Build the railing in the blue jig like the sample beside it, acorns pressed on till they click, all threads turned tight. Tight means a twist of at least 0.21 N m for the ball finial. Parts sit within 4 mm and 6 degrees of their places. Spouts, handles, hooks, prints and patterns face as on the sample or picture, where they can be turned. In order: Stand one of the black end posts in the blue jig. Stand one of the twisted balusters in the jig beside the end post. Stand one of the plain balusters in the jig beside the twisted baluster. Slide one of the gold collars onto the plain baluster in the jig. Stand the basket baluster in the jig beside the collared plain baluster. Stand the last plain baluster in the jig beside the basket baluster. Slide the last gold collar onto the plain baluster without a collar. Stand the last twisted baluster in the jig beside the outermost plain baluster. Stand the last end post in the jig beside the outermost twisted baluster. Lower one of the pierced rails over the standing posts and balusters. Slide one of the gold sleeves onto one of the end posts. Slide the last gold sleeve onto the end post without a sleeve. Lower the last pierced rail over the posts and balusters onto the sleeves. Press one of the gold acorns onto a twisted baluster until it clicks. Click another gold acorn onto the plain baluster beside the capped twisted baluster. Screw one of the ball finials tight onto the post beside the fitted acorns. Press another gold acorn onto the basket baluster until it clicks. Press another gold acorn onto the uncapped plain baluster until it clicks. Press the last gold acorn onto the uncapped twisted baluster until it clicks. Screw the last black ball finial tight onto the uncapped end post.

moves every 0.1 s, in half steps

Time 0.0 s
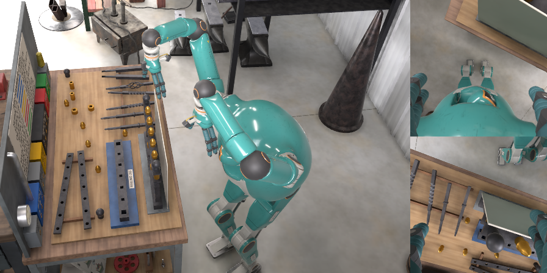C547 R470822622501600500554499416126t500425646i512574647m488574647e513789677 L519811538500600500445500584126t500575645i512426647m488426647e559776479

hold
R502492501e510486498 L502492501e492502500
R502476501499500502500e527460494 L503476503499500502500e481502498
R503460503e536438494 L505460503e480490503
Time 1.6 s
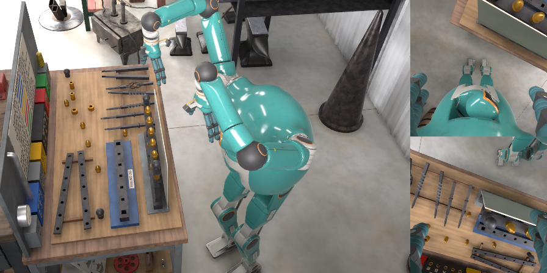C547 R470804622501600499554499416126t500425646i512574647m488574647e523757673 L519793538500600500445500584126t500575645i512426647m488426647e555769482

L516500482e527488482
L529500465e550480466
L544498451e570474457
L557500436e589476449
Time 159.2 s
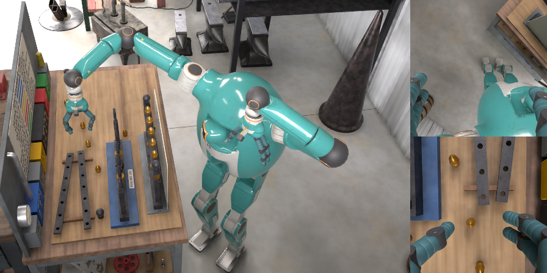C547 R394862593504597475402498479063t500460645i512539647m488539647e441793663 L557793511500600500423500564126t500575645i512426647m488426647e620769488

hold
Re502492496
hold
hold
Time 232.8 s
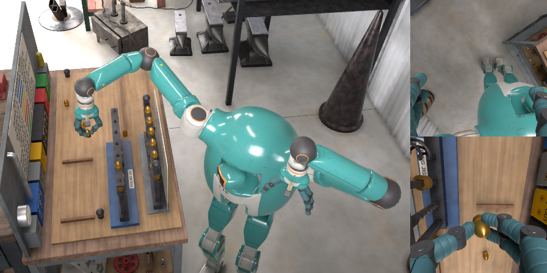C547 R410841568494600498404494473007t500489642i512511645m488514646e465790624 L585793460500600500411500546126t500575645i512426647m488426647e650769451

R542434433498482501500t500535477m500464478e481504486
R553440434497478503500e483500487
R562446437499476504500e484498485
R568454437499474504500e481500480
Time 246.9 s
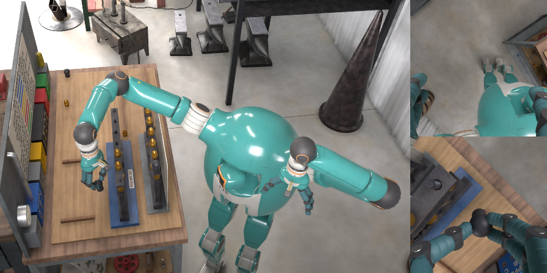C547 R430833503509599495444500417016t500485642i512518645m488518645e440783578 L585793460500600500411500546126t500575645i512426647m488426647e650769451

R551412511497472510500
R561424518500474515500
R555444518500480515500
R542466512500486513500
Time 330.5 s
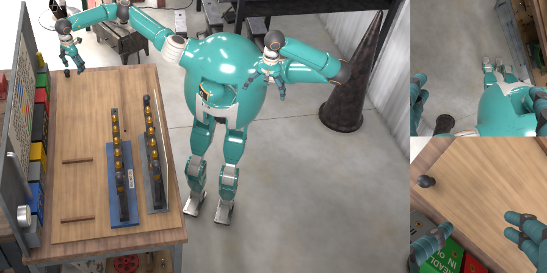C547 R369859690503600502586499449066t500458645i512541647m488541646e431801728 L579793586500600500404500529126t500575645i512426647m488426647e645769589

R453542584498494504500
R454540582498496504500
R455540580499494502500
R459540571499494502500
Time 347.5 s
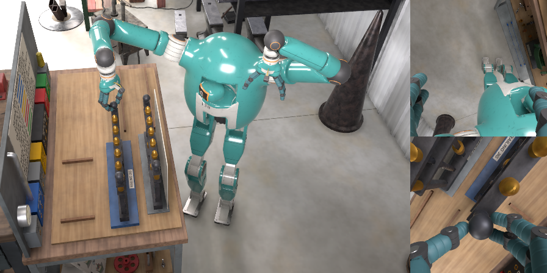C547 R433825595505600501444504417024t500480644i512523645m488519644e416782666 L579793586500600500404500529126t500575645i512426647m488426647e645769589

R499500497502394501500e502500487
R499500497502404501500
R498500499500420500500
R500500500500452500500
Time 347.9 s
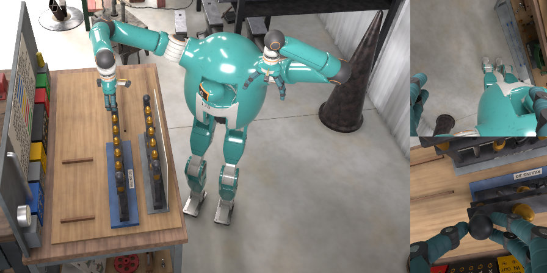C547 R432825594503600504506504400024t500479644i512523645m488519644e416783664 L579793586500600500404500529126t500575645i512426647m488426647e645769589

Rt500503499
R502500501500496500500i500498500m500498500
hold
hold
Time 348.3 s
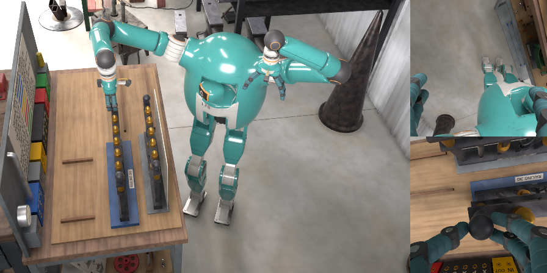C547 R432825594503600504509504401024t500480644i512523645m488519645e416783664 L579793586500600500404500529126t500575645i512426647m488426647e645769589

R503494499t500504500i500497500m500498501
R505490498t500516495i500487497m500489497
R505490498t500527487i500478492m500479492
R503492499500506500500t500534480i500472488m500473487
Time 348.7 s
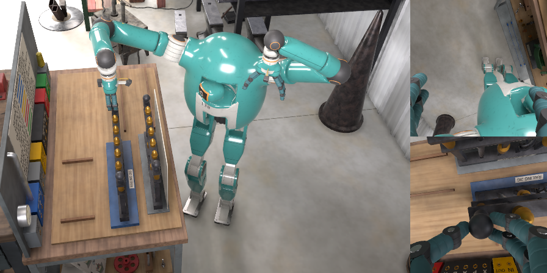C547 R433825595503600505509504400021t500481644i512521646m488518646e417783663 L579793586500600500404500529126t500575645i512426647m488426647e645769589

R503494499500534500500
R503492499498566499500t500533481i500472488m500473487e505492507
R504492497498590499500t500530484i500474490m500475489e503490511
R504492497497604501500t500528485i500476490m500477490e502492510
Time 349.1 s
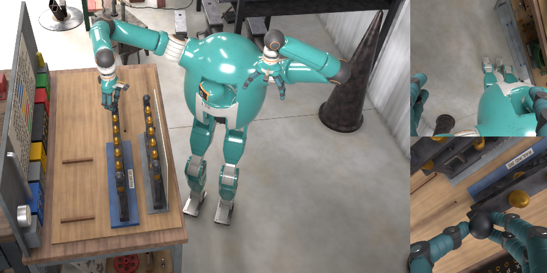C547 R433825595505600503457505410020t500482644i512521646m488517645e417782665 L579793586500600500404500529126t500575645i512426647m488426647e645769589

R504492497497608501500t500527486i500477491m500478491e501496512
R502492496497610501500t500526488i500479492m500479492e501494512
R503494495498610499500t500525488m500480491e501496507
R503492495498610499500t500524489i500480493m500481492
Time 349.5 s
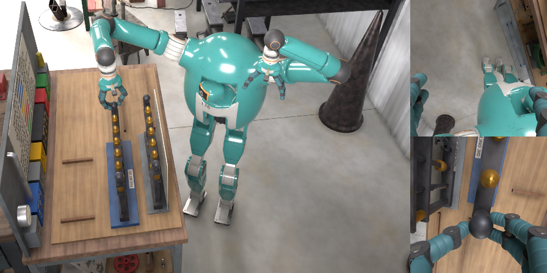C547 R433825594505600498405505470021t500481644i512521646m488518646e417781667 L579793586500600500404500529126t500575645i512426647m488426647e645769589

R503494495498608499500t500522490i500482493m500482492
R501494494499610502500t500521491m500483493
R501494494499610502500t500520491i500483494m500484493
R500494496497608501500t500520492i500484494m500484494e506488501
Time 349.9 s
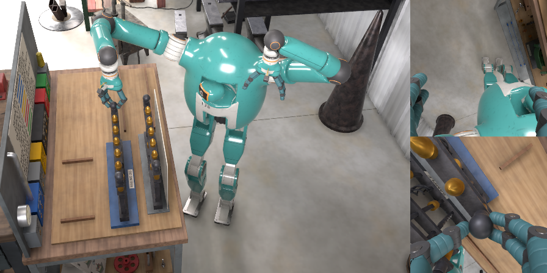C547 R434825594502600495413504549021t500481644i512521646m488518646e417781668 L579793586500600500404500529126t500575645i512426647m488426647e645769589

R500492496497610501500t500519492
R500492496500610500500m500485494
R499494497500610500500t500518493i500485495
R498494499499610502500t500517493
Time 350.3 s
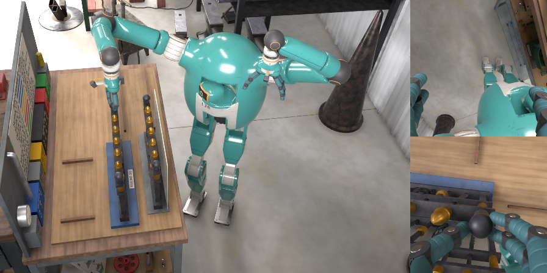C547 R433825593499600495467504594022t500481644i512522646m488518646e417779668 L579793586500600500404500529126t500575645i512426647m488426647e645769589

R498494499499610502500i500486495m500486494e509484491
R498494499500610500500t500516493
R499494502500610500500t500516494i500487496m500487495
R499494502500608500500
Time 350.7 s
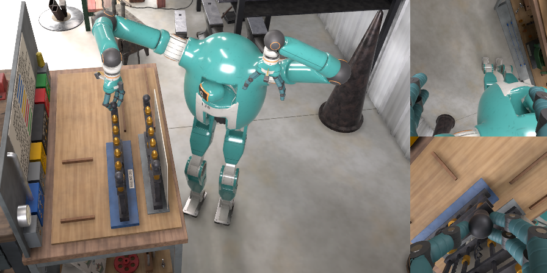C547 R433825593495600498555504583022t500481645i512522646m488518646e419777666 L579793586500600500404500529126t500575645i512426647m488426647e645769589

R499494502500608500500t500515494
R499494502500608500500m500488495e506490492
R500494504500610500500t500514494i500488496
R500494504498608499500t500514495i500489496m500489496
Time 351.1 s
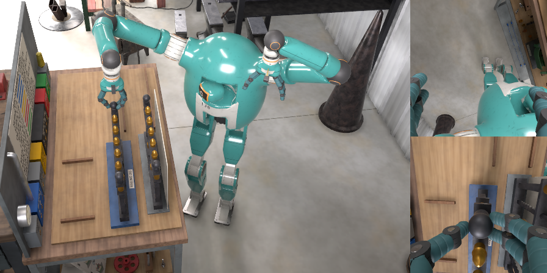C547 R432825593495600503599505517022t500481645i512521647m488518646e420776664 L579793586500600500404500529126t500575645i512426647m488426647e645769589

R501494503498608499500e507488495
R503494504501610498500t500513495
R503494504498608499500
R503494504498606499500i500490497m500490496
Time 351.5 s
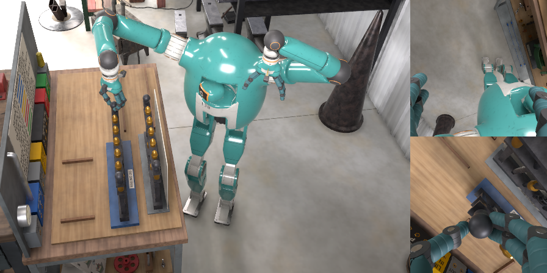C547 R432825594499600505580504440022t500481645i512522647m488518646e420774664 L579793586500600500404500529126t500575645i512426647m488426647e645769589

R504494502498598499500t500513495e505490503
R502494501500582500500t500512495
R503494499500548500500
R503494499498516499500
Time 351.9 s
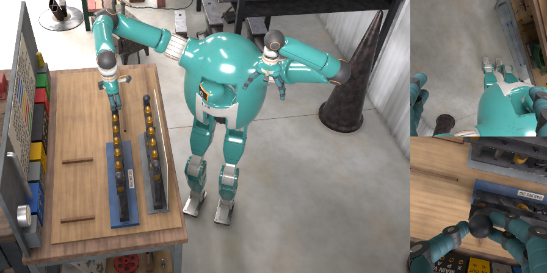C547 R432825594501600506543505410023t500480645i512522647m488518646e421773664 L579793586500600500404500529126t500575645i512426647m488426647e645769589

hold
hold
Rt500507498i500495498m500495498
Rt500499500i500499500m500499500
Rt500498500i500502500m500502500
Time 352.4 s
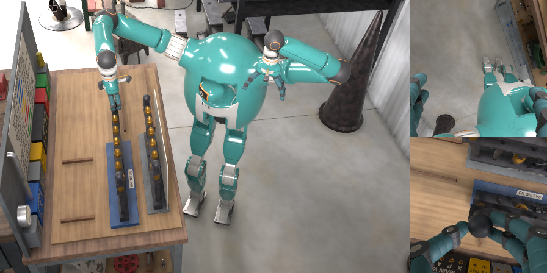C547 R433825594502600505542504409025t500479645i512522647m488519647e421773665 L579793586500600500404500529126t500575645i512426647m488426647e645769589

R502494501500494500500t500498500i500503500m500503500
R499498502500466500500t500498500i500503500m500503500
R498502499500434500500i500501500
R498502499502412501500
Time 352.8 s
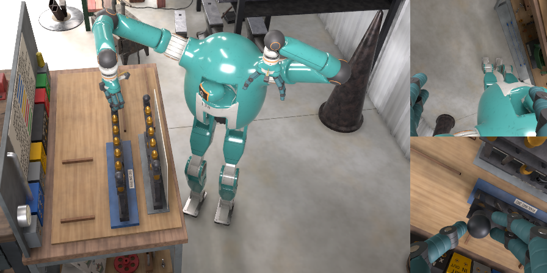C547 R433824594500600505570504428030t500476645i512525647m488522647e421774664 L579793586500600500404500529126t500575645i512426647m488426647e645769589

R500500500502398501500
R500498500502392501500t500499500m500502500e500500500
R498500499500392500500
R501500498500392500500t500499500
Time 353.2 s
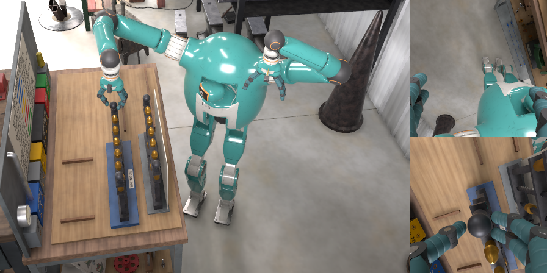C547 R432824594496600503600504501032t500476645i512525647m488524647e420775664 L579793586500600500404500529126t500575645i512426647m488426647e645769589

R501500498502390501500t500499500
R501498498502390501500
R501500498500392500500e496504512
R500500500500392500500
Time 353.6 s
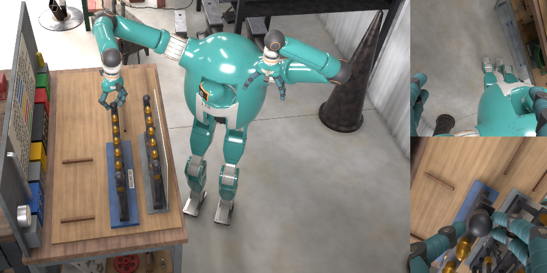C547 R433824593495600499567504574032t500475645i512525647m488524647e419777665 L579793586500600500404500529126t500575645i512426647m488426647e645769589

R502498501502392501500
R503500499502390501500
R503500499500392500500
R502500501500392500500e497504510
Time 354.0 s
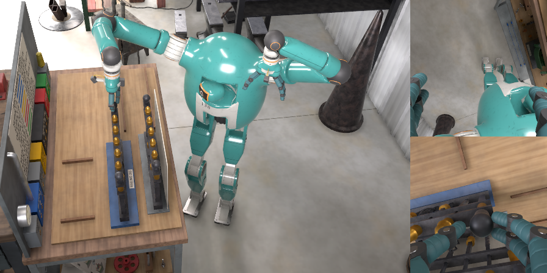C547 R433824593497600495492504600033t500475645i512525647m488524647e418779667 L579793586500600500404500529126t500575645i512426647m488426647e645769589

R502500501500392500500
R502498501502390501500
R501500503502390501500
R499500502500390500500
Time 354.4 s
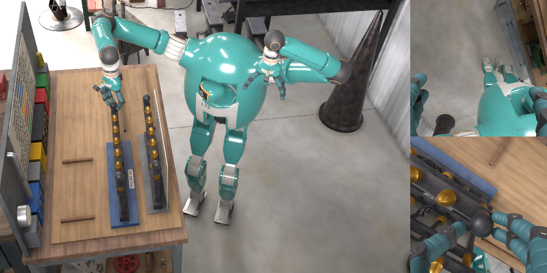C547 R434824593501600495421504561033t500475645i512525647m488524647e417780668 L579793586500600500404500529126t500575645i512426647m488426647e645769589

R499500502500392500500e499502502
R501500503502392501500
R502498501502392501500
R500502500503390499500
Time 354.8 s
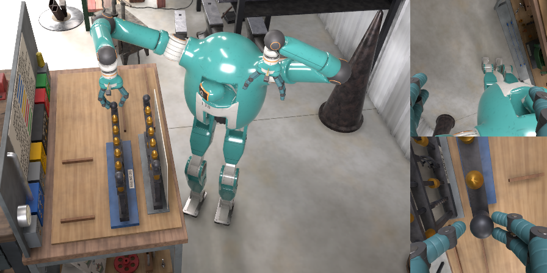C547 R434824594504600497401504485033t500475645i512525647m488524647e417781667 L579793586500600500404500529126t500575645i512426647m488426647e645769589

R499500502501392498500
R499500502500392500500e503498495
R499500502500390500500
R500498500500390500500
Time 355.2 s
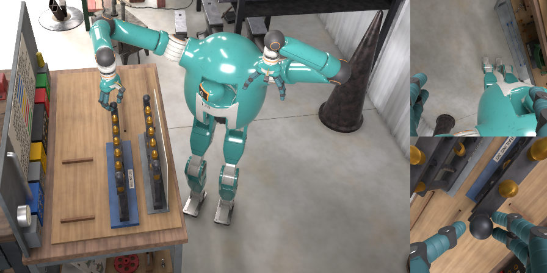C547 R433824594506600501436504423033t500475645i512525647m488525647e417781666 L579793586500600500404500529126t500575645i512426647m488426647e645769589

R498498499500394500500
R497500501500404500500
R497500501500418500500e502500492
R500500500502450501500
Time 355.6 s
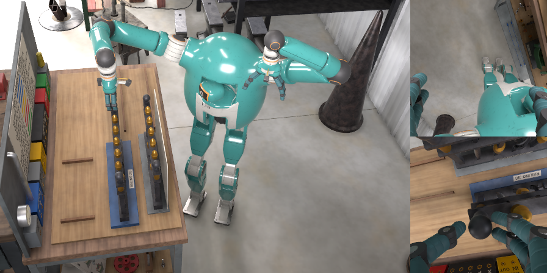C547 R433824594504600504507504400033t500475645i512525647m488524647e417782664 L579793586500600500404500529126t500575645i512426647m488426647e645769589

hold
hold
hold
R497502501t500505500i500494500m500494500
R497504501
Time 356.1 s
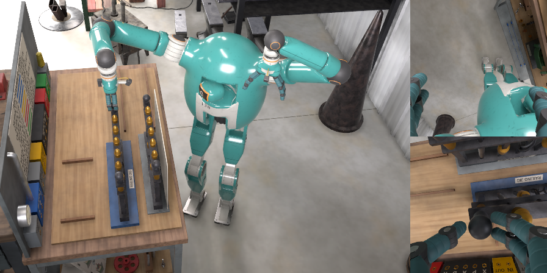C547 R433824594503600505510504401028t500477645i512522647m488523647e417782663 L579793586500600500404500529126t500575645i512426647m488426647e645769589

R497504501t500501500i500499500m500499500
R499502502500506500500t500507497i500494497m500494497
R499500502500534500500t500514494i500489495m500488495
R500500500498566499500t500520491i500484494m500484494
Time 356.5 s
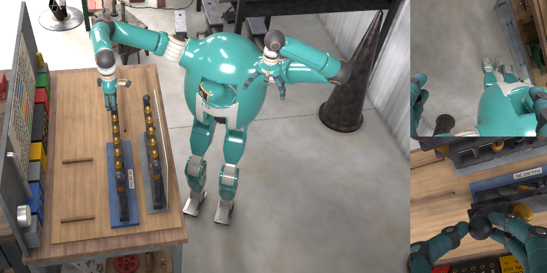C547 R433825594504600504492505400023t500480644i512520646m488521646e417783663 L579793586500600500404500529126t500575645i512426647m488426647e645769589

R502498501497590501500t500525488i500480492m500479492
R502498501499602502500t500528485i500477490m500476490e502494514
R500498500500606500500t500528485i500476490
R501498498498610499500t500529485i500475489m500474489
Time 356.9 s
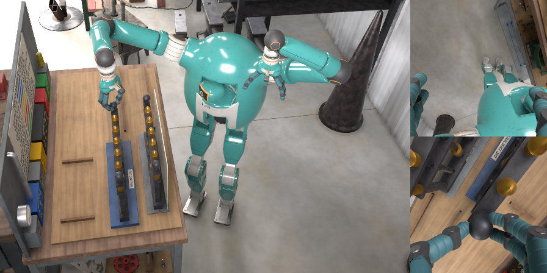C547 R433825594506600501425505434021t500482643i512519646m488520646e417782666 L579793586500600500404500529126t500575645i512426647m488426647e645769589

R501498498498608499500
R501498498497610501500t500528486i500475490e502494514
R501498498499610502500
R501498498500608500500
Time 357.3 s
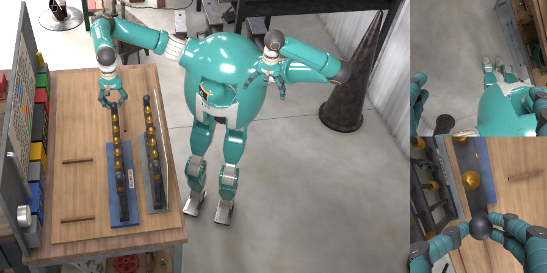C547 R433825594504600496401504510021t500481644i512519646m488520646e417781668 L579793586500600500404500529126t500575645i512426647m488426647e645769589

R501498498500608500500t500527486i500476490m500476490
R501498498499610502500e504490505
R501498498499610502500t500526487i500477490
R499498497500610500500
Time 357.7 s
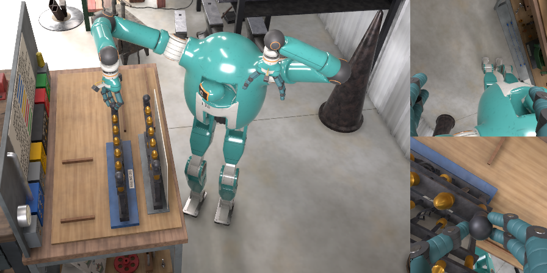C547 R433825593500600494431504573021t500481643i512519646m488520646e417780669 L579793586500600500404500529126t500575645i512426647m488426647e645769589

R498498499500610500500t500525488i500478491m500477491
R498498499500610500500
R500498500500610500500e507488495
R498498499500608500500
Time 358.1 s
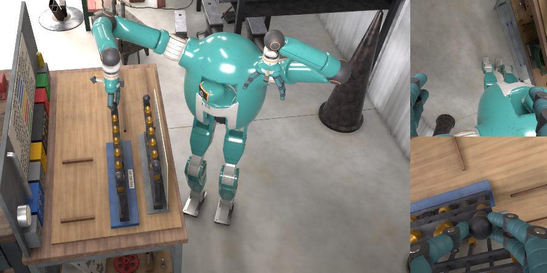C547 R433825593497600496507504600021t500481644i512519646m488520646e418779667 L579793586500600500404500529126t500575645i512426647m488426647e645769589

R498498499500608500500
R498498499500610500500
R500498500500610500500e507488490
R500498500500608500500t500524489m500478491
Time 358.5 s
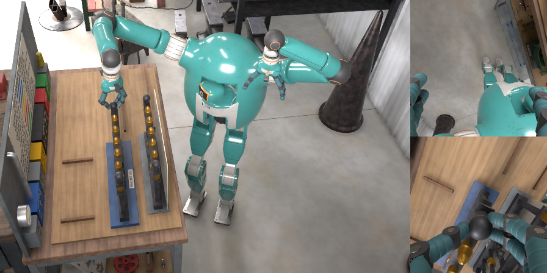C547 R432825594495600501584504555021t500481644i512519646m488520646e419777666 L579793586500600500404500529126t500575645i512426647m488426647e645769589

R500498500500608500500
R499498502500608500500
R499498502498610499500e504492500
R499498502498610499500
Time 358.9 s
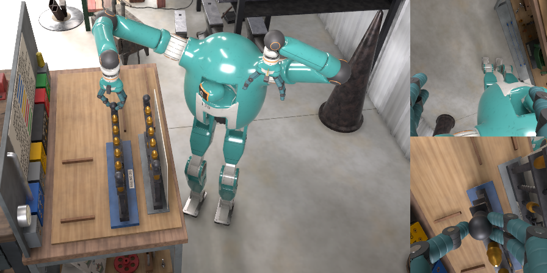C547 R432825594497600504597504476021t500481644i512519646m488520646e420776664 L579793586500600500404500529126t500575645i512426647m488426647e645769589

R501498503500608500500
R501498503500608500500t500524489i500479491e504492500
R501498503498598499500
R499498502498582499500
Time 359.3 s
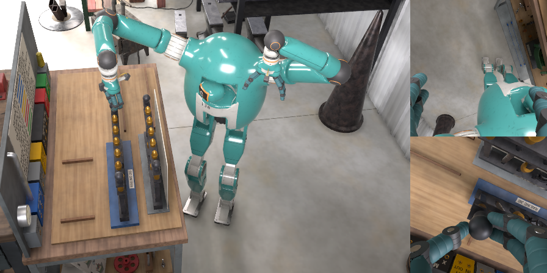C547 R432825594501600505554504416021t500481644i512519646m488520646e421774665 L579793586500600500404500529126t500575645i512426647m488426647e645769589

R499498502500548500500
R500498500500516500500
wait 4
R500496500
hold
hold
Rt500512495i500489496m500489496
R500494500t500501500i500499500m500499500
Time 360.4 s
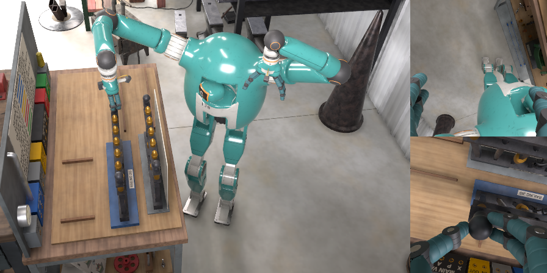C547 R432825594501600506542505410022t500481644i512519646m488520646e421774665 L579793586500600500404500529126t500575645i512426647m488426647e645769589

Rt500499500i500501500m500501500
R500496500500496500500t500498500i500502500m500502500
R499498502500468500500
R499502502500434500500
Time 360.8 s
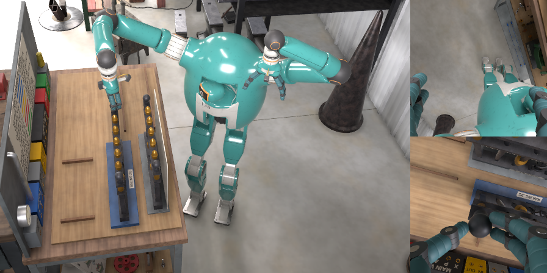C547 R432824594501600505546504412026t500479644i512522646m488522646e421774664 L579793586500600500404500529126t500575645i512426647m488426647e645769589

R500502500500410500500e500500500
R498500499502398501500
R499500497502392501500
R501502498500390500500
